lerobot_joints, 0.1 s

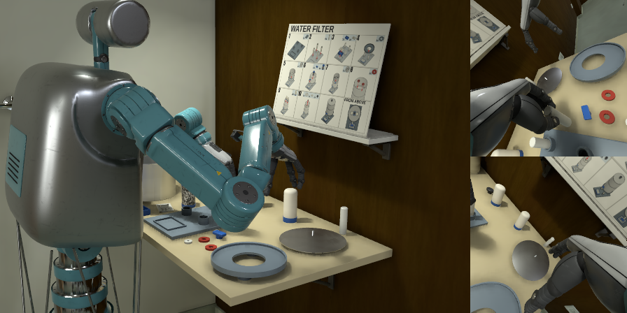R joints 41 45 -24 126 41 -93 33, 491 -241 195, 0 0 -100, 98 17 0, 96, tips 15 -12 123, 21 106 124, 4 106 125. L joints 52 21 -56 118 38 -84 22, 439 0 145, 0 0 -100, -66 75 0, 14, tips 15 -34 124, 23 -64 125, 6 -62 125. Torso joints 253. Base. Camera -384 -1378 618, 52 82 -23, 84 -54 1
{"right_j1.pos": 40.6, "right_j2.pos": 44.7, "right_j3.pos": -24.4, "right_j4.pos": 126.4, "right_j5.pos": 41.2, "right_j6.pos": -92.5, "right_j7.pos": 33.3, "right_grip.pos": 100, "right_thumb_x.pos": 15.1, "right_thumb_y.pos": -12.0, "right_thumb_z.pos": 123.1, "right_index_x.pos": 21.2, "right_index_y.pos": 105.6, "right_index_z.pos": 124.3, "right_middle_x.pos": 4.1, "right_middle_y.pos": 106.3, "right_middle_z.pos": 125.3, "left_j1.pos": 51.6, "left_j2.pos": 21.0, "left_j3.pos": -55.5, "left_j4.pos": 118.4, "left_j5.pos": 37.6, "left_j6.pos": -83.6, "left_j7.pos": 21.9, "left_grip.pos": 15, "left_thumb_x.pos": 15.3, "left_thumb_y.pos": -33.6, "left_thumb_z.pos": 124.2, "left_index_x.pos": 23.4, "left_index_y.pos": -64.0, "left_index_z.pos": 125.3, "left_middle_x.pos": 5.8, "left_middle_y.pos": -62.0, "left_middle_z.pos": 125.2, "t1.pos": 252.6, "forward.pos": 0.0, "left.pos": 0.0, "turn_left.pos": 0.0}

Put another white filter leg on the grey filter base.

{"right_j1.pos": 40.6, "right_j2.pos": 44.7, "right_j3.pos": -24.4, "right_j4.pos": 126.3, "right_j5.pos": 41.2, "right_j6.pos": -92.5, "right_j7.pos": 33.3, "right_grip.pos": 100, "right_thumb_x.pos": 15.0, "right_thumb_y.pos": -12.0, "right_thumb_z.pos": 123.1, "right_index_x.pos": 21.2, "right_index_y.pos": 105.6, "right_index_z.pos": 124.3, "right_middle_x.pos": 4.0, "right_middle_y.pos": 106.3, "right_middle_z.pos": 125.3, "left_j1.pos": 48.4, "left_j2.pos": 29.1, "left_j3.pos": -53.7, "left_j4.pos": 122.8, "left_j5.pos": 43.3, "left_j6.pos": -79.6, "left_j7.pos": 15.4, "left_grip.pos": 1, "left_thumb_x.pos": 16.1, "left_thumb_y.pos": -42.5, "left_thumb_z.pos": 121.8, "left_index_x.pos": 22.6, "left_index_y.pos": -58.8, "left_index_z.pos": 124.1, "left_middle_x.pos": 5.7, "left_middle_y.pos": -57.6, "left_middle_z.pos": 123.5, "t1.pos": 252.6, "forward.pos": 0.0, "left.pos": 0.1, "turn_left.pos": 0.0}
